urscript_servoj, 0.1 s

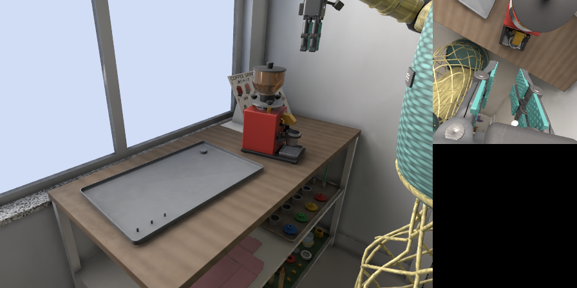R joints 155 94 44 135 -79 -106 48, 443 -446 1226, 0 0 -100, -7 -100 0, 33. Torso joints 790. Base. Camera 301 628 1327, 38 -83 -42, -91 -42 1
servoj([2.7014, 1.6355, 0.7760, 2.3582, -1.3730, -1.8477, 0.8431])
rq_move(179)
set_torso([0.790])
set_base([0.000, 0.000, 0.0000])

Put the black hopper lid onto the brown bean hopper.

halt
